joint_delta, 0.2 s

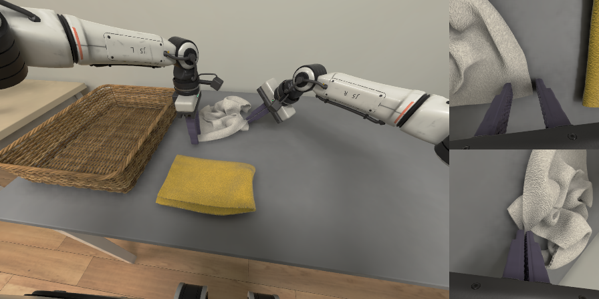R joints 89 23 -92 65 -83 50 -101, 684 -42 801, 40 47 -79, 51 60 62, 2. L joints 112 18 -125 69 -59 74 -47, 568 151 796, 0 0 -100, -100 -5 0, 40. Torso joints 199. Base. Head 6 46. Camera 150 8 1169, 69 7 -72, 10 -100 0

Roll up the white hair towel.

R499498499497500501499498 L498500500499499499500495 B500500500
